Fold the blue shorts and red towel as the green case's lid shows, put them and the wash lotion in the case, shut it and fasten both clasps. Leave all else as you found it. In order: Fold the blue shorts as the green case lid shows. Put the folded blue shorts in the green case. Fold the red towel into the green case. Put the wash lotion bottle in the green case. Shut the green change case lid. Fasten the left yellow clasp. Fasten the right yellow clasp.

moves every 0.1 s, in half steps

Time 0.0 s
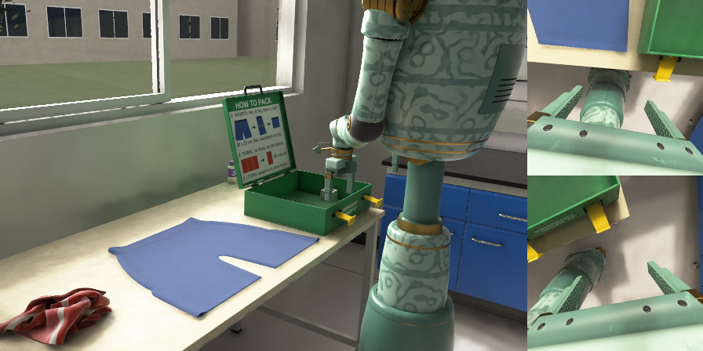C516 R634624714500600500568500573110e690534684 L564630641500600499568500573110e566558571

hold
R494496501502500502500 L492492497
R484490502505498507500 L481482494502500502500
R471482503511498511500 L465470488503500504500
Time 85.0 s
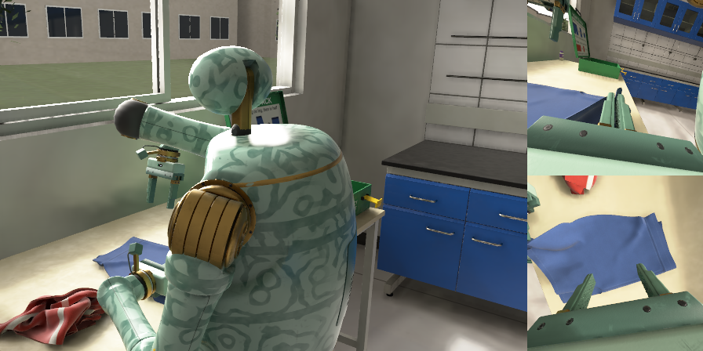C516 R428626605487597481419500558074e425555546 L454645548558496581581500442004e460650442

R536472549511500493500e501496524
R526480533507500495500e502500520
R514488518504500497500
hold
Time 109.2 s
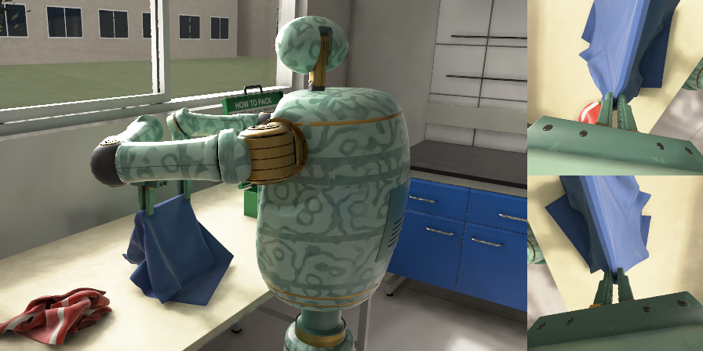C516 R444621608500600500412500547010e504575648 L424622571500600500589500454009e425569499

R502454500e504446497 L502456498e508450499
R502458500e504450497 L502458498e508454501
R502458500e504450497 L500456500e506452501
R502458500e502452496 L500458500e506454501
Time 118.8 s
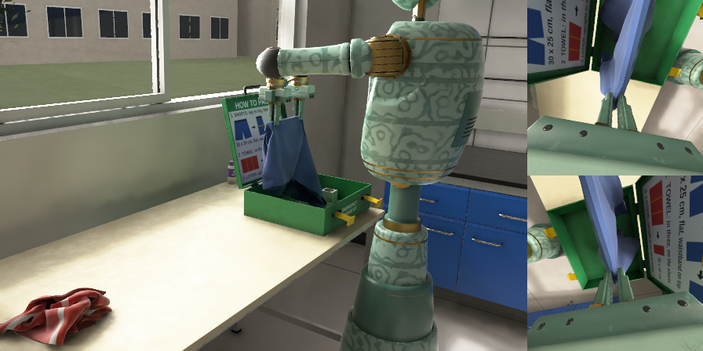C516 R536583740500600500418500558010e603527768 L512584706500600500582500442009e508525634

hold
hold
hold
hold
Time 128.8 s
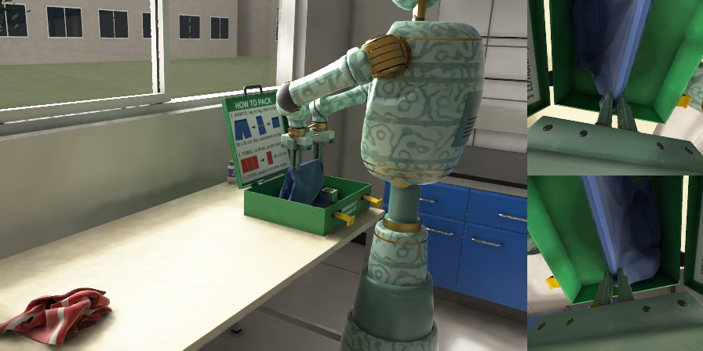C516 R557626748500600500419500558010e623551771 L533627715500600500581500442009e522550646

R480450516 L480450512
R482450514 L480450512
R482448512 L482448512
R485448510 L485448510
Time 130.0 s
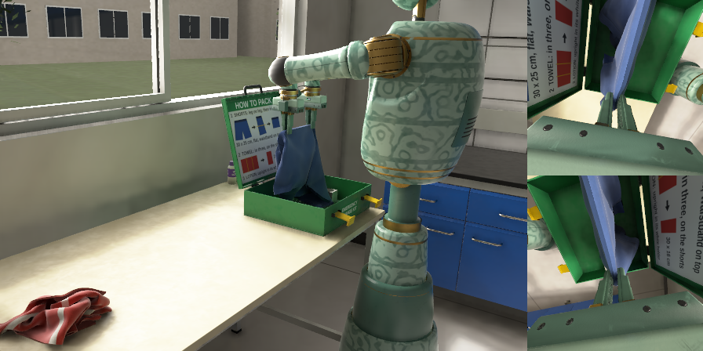C516 R549592755500600500419500558010e618533776 L524593721501600500581500442009e516531649

R493446505 L494446503
R496456503 L494456503
R498468504 L496468501
R500482502 L498484500
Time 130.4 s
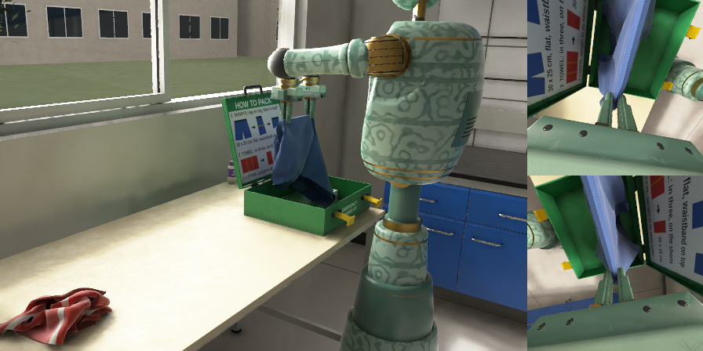C516 R548584755500600500419500558010e617528776 L523584721501600500581500442009e516526650

hold
L500498498
hold
hold
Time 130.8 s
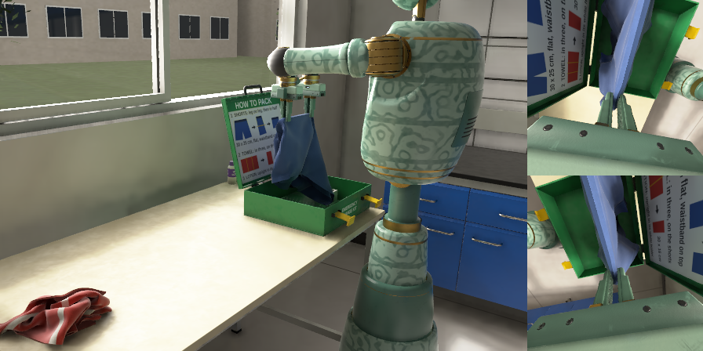C516 R547583755500600500419500558010e617527776 L523583722501600500581500442009e516525650

hold
hold
hold
hold
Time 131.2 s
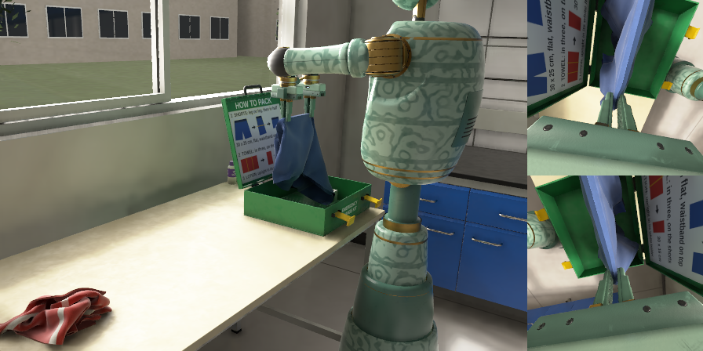C516 R547583755500600500419500558010e617527776 L523583722501600500581500442009e516525650

hold
hold
B500503500
B501509500
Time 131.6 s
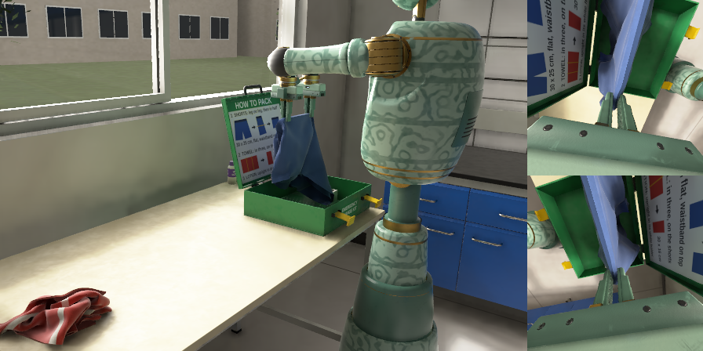C516 R547583755500600500419500558010e617527776 L523583722500600500581500442009e516525649

R500498498500500500500 B502517500
R497498496 B503526500
B504534500
B505541499
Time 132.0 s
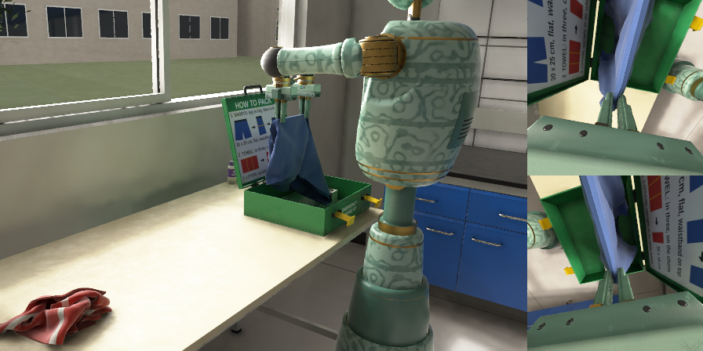C516 R540583748500600500419500558010e610527768 L516583714500600500581500441009e509525642

B505548499
B505554500
B506558500
B507560499
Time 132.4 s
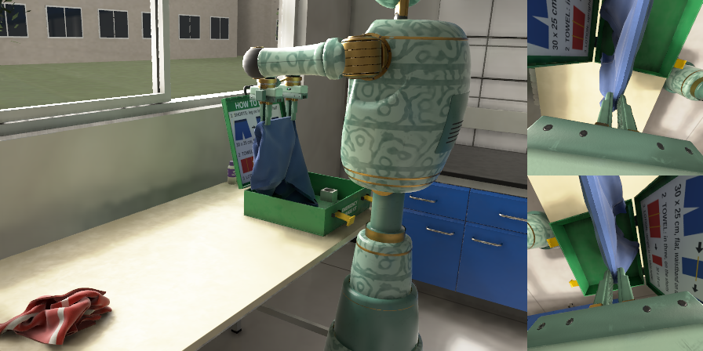C516 R528583733500600500419500558010e596527751 L504583699500600500581500441009e494525625

B507562499
B507564500
B507563500
B507561499
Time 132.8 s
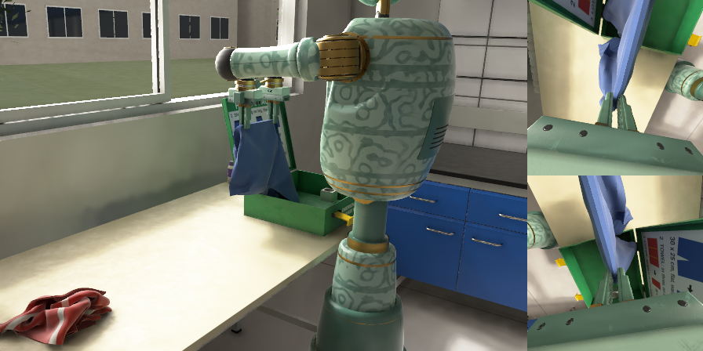C516 R508583710500600500419500559010e578527731 L483583677501600500581500441009e476525605

B506559499
B506555500
B505549500
B504542500
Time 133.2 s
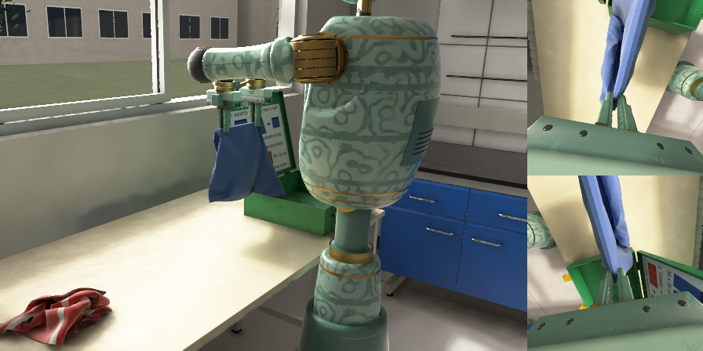C516 R492583692500600500419500559010e563527713 L468583659501600500581500441009e461525587

B504536500
B503528499
B502520499
B501511500
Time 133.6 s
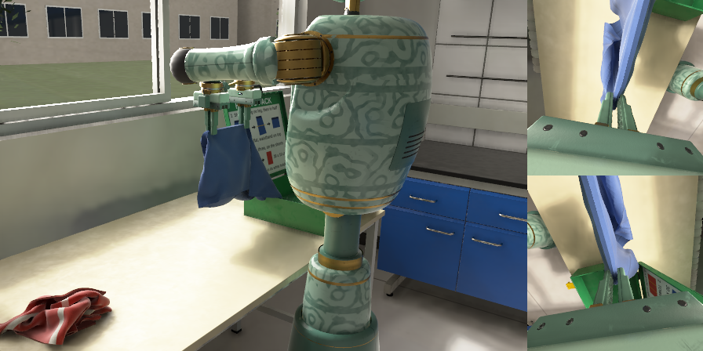C516 R484583683500600500419500559010e555527704 L460583649501600500581500441009e453525578

hold
hold
hold
hold
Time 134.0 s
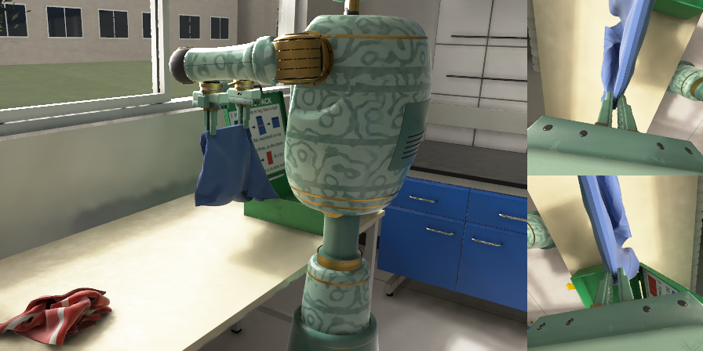C516 R484583683500600500419500559010e554527703 L460583649501600500581500441009e452525577

hold
hold
hold
hold
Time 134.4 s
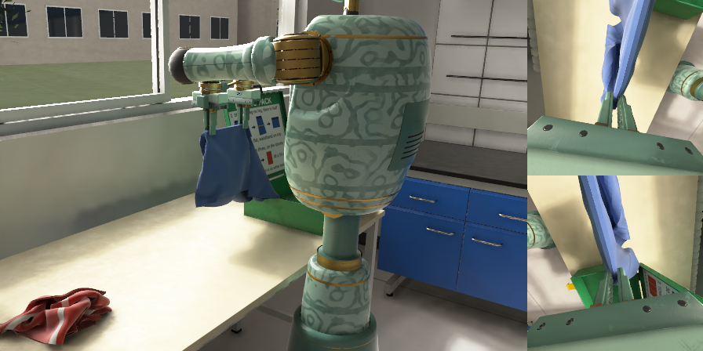C516 R484583683500600500419500559010e554527703 L459583649501600500581500441009e452525577

hold
R500498498 L500498498
hold
hold
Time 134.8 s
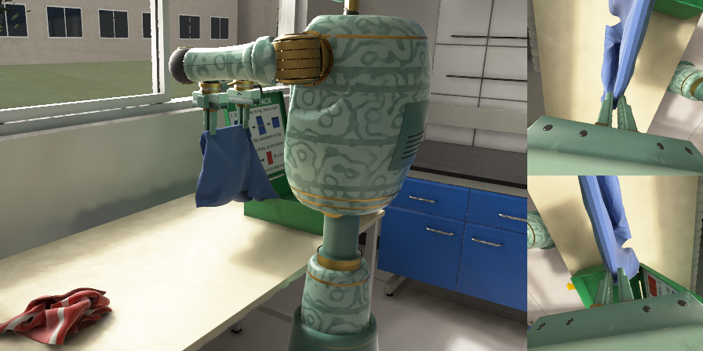C516 R484583683500600500419500559010e554527703 L459583649501600500581500441009e452525577

hold
hold
hold
hold
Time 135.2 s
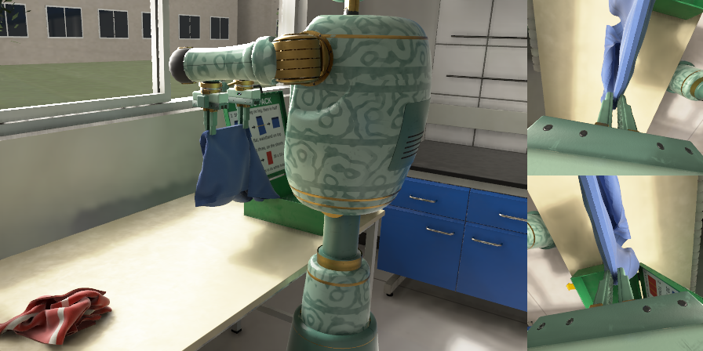C516 R484583683500600500419500559010e554527703 L459583649500600500581500441009e452525577

hold
hold
hold
hold
hold
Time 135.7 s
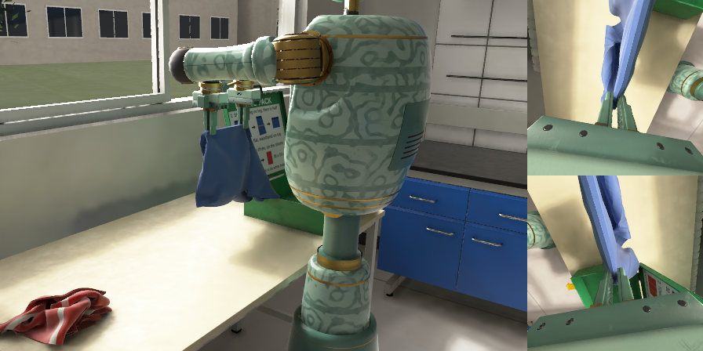C516 R484583683500600500419500559010e554527703 L459583649501600500581500441009e452525577

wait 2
R494500499502500502500 L492502499502500502500
R484504500503500504500 L482504498503500504500
R472508499505500505500 L472508499503500506500
R464510500505500507500 L464510500505500507500
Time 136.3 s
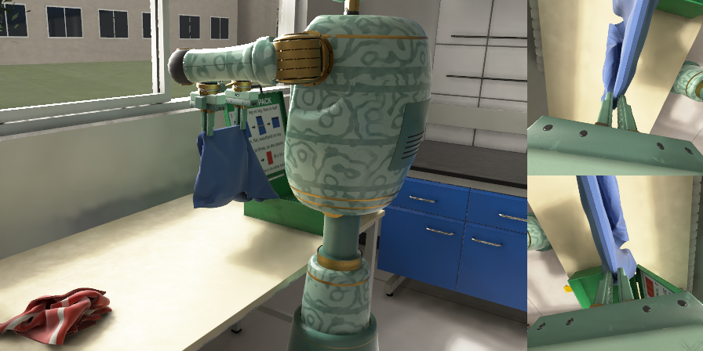C516 R481584683498600502419497559010e552528702 L456584649498600502581503441009e451526576

R460510501505500509500 L460512499505500509500
R460510499507500509500 L460510499507500509500
R460510499507500509500 L460510499507500509500
R460510499507500509500 L460512499505500509500
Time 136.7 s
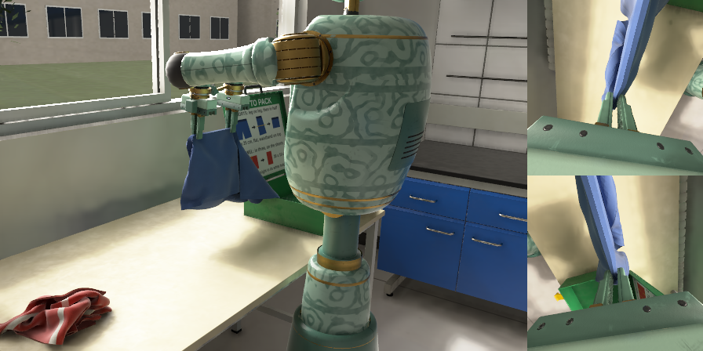C516 R472586683492600506420490559010e547531699 L448587649492600506580510441009e450528574

R460510499507500509500 L460512499505500509500
R460510499507500509500 L460510499507500509500
R460510499507500509500 L462510499507498509500
R460510499507498509500 L462510499507498509500
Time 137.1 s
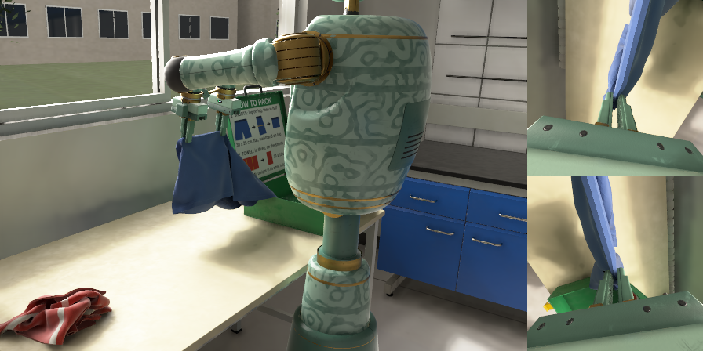C516 R464589683487599509420484558010e541533695 L440589649487599510580516442009e450530572

R462512499507498509500 L462512499505500509500
R464514500507500509500 L466514502505500509500
R466516502505500509500 L469518502507500509500
R469518504505500509500 L471520503507500509500
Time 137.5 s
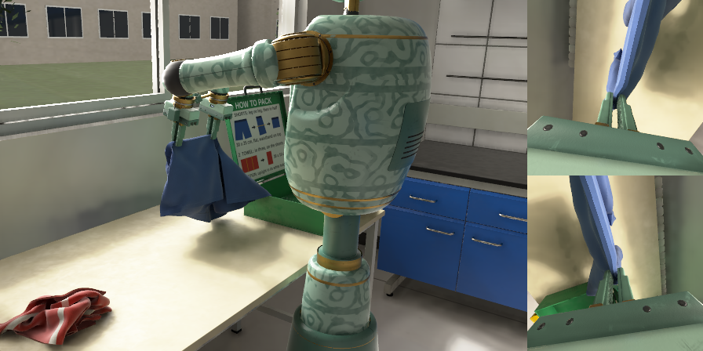C516 R455592683481597514421477557010e537535691 L431593650480597514579524443009e449533570

R473522503505500509500 L475524505505500507500
R479528506505500509500 L481526506503500506500
R483530508505500509500 L485530508505500507500
R485532508505500507500 L485532508505500507500
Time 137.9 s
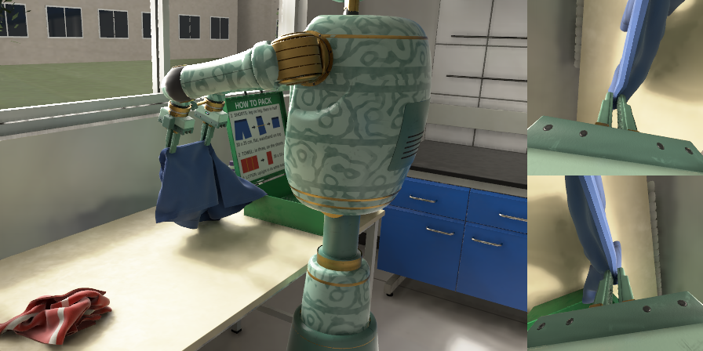C516 R450598685476596517422471556010e535539688 L426599651476596517578530444009e451536571

R485534508505500507500 L487534508505500507500
R485534508505500507500 L489534509503500506500
R489536509505500507500 L489534509503500506500
R489534509505500507500 L489534509505500505500
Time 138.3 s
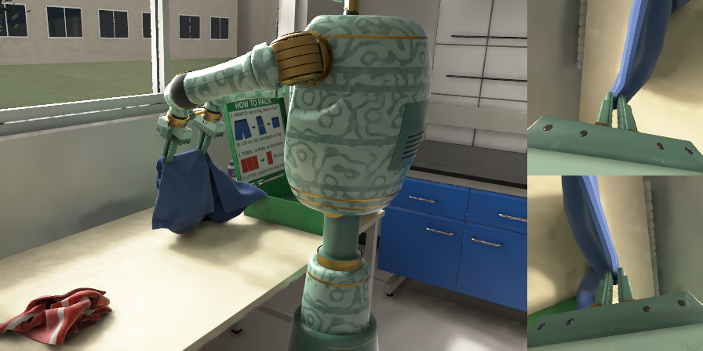C516 R447605686473594520424466555010e534543685 L424606653472594519576534445009e453541573

R491528507 L491526509505500505500
R493518505503500504500 L493518505503500504500
R496508501 L496508501
hold
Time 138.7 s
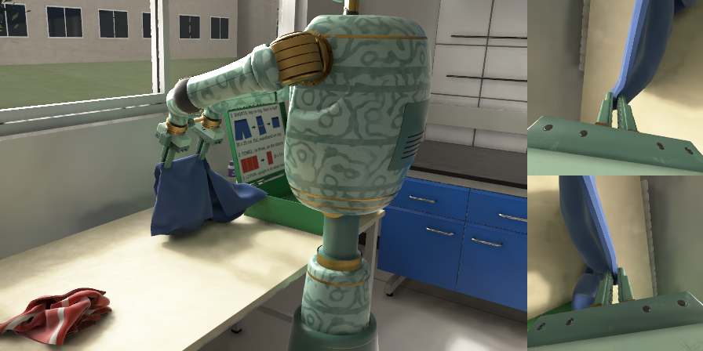C516 R445611688469593522425462554010e533546683 L421611655470593522575538446009e455543574

hold
hold
hold
hold
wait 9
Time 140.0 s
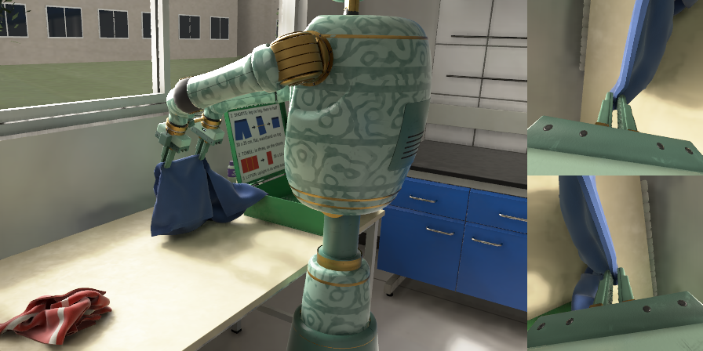C516 R445611688469593522425462554010e533546683 L422611655470593522575538446009e455543574

R509500495498500500500 L507500495
R515502490 L513502490498500500500
R522504485498500498500 L522506483498500498500
R529504479499500496500 L529506477498500498500
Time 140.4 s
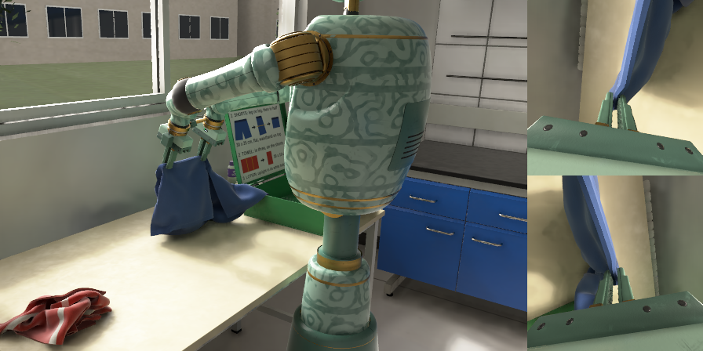C516 R448612686470593521425463554010e535546684 L424612653470593521576537446009e454544572

R531506478 L531506476498500498500
R531506478498500498500 L531506476499500496500
R531506478496500498500 L531508478497500496500e490498483
R531506478497500496500 L531508478
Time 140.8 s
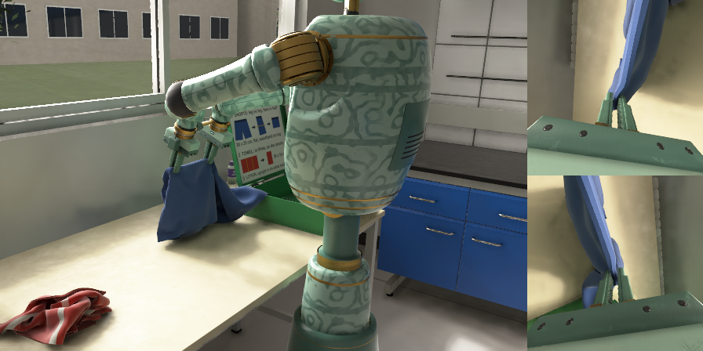C516 R454613681471594520424465555010e540548688 L431614648472594520576535445009e451544567

R531508478 L529508477498500498500
R531510478499500496500 L529510477498500498500
R529510477 L529510477496500498500
R529512479498500498500 L529512479497500496500
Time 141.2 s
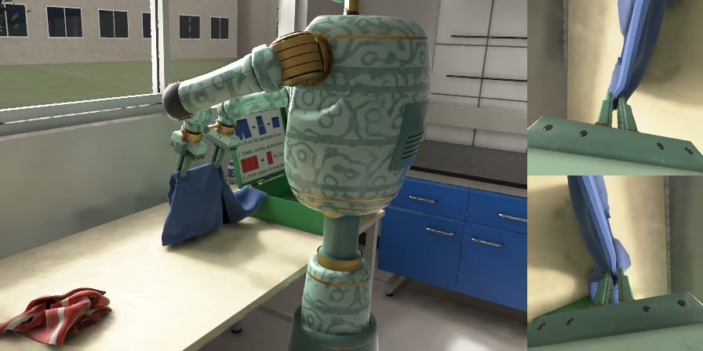C516 R461615677474595519423468555010e543549689 L437616643473594519577533445009e450545563

R528514481496500498500e511502507 L528514481
R529516479497500496500 L529516479498500498500
R529516479499500496500 L527516479496500498500
R529516479499500496500 L527518479497500496500
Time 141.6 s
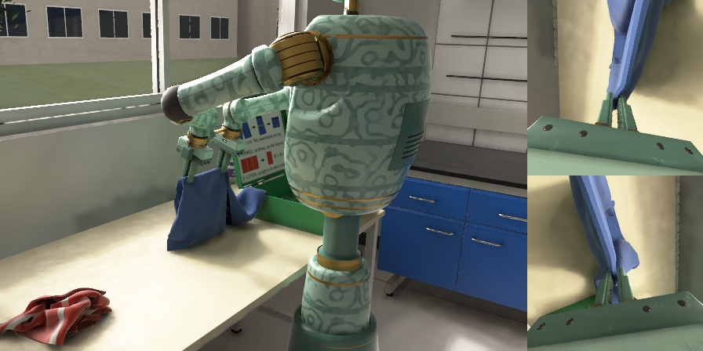C516 R466618673476595517423470556010e545550691 L442619640475595518577531444009e450547560

R528516481 L529518479
R526518481498500498500 L529518479499500496500
R527518479497500496500 L526518481497500496500
R526518481 L526518481
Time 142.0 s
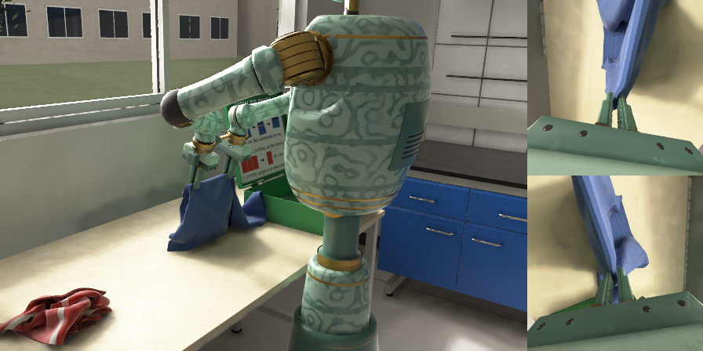C516 R472623668478596515422473556010e548553691 L448623635478596516578527444009e450550558

R526520481498500498500 L526520481498500498500
R526520483 L525522481
R526520481 L524522483
R524522483 L524522483
